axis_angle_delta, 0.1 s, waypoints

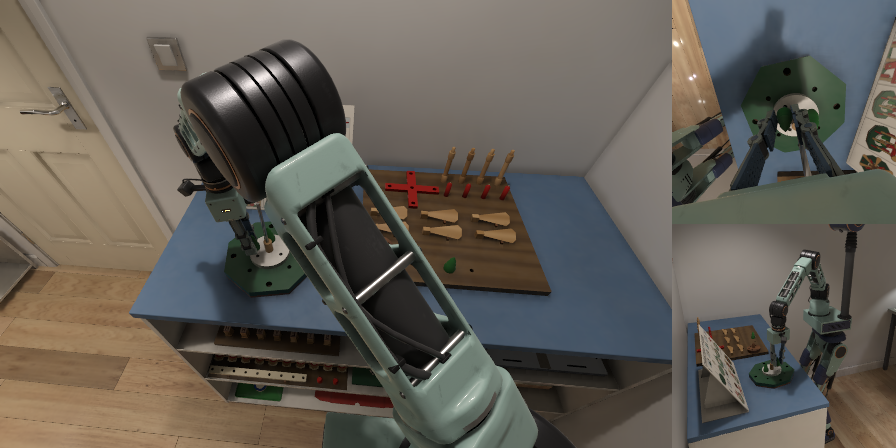R 445 384 100, 1 -9 -100, 97 25 -1, 26. Base. Head 5 48. Camera -1 142 680, 67 6 -74, 9 -100 0

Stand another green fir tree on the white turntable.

position: 0.0 -0.1 -0.7; rotation: 0.62 -0.76 0.18 0.2; gripper: 0.0
base: 0.0 0.0 0.0
head: 0.0 -0.1
